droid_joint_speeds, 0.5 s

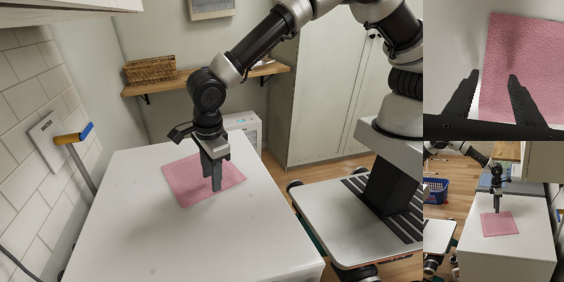R joints -6 44 -3 80 -6 54 -9, 615 11 895, 4 -12 -99, 29 -95 12, 49. Torso joints 167. Camera 649 469 1305, -9 -85 -52, -98 17 -11

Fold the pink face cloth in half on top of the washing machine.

[0.00, 0.07, 0.00, 0.03, 0.00, -0.11, 0.02, 0.62, 0.000]
